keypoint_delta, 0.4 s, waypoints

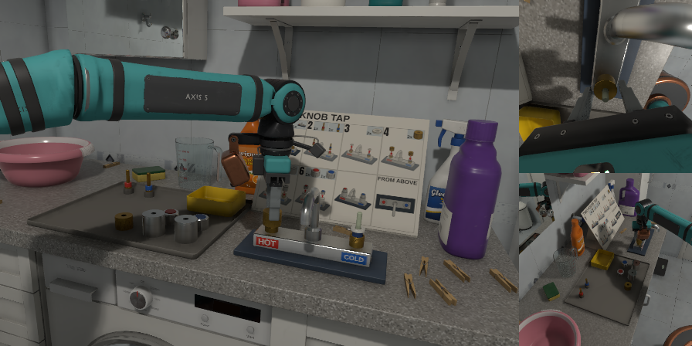R 40 290 784, 0 100 0, 8 0 -100, 47. Camera 381, 1 26 97, 100 -4 0

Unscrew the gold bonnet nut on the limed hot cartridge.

R500501500559499473440500528
